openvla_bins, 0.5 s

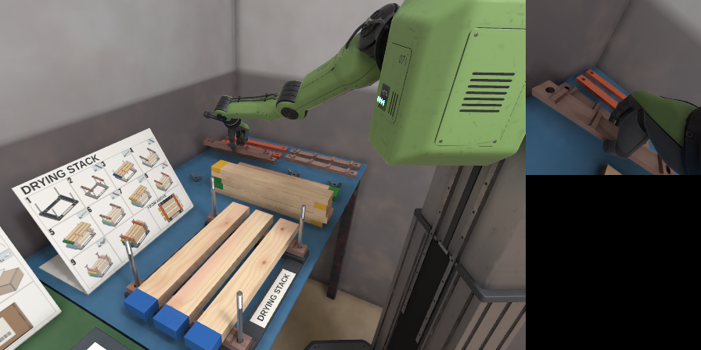R -104 -113 1280, -2 87 50, 40 -45 80, 26, tips 15 26 124, 23 67 125, 7 67 125, -10 42 56. Base. Camera 609, 3 -87 -50

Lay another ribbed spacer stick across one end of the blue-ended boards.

129 93 107 128 128 128 30 128 128 128 128 128 128 128 128 128 128 128 128 128 128 128
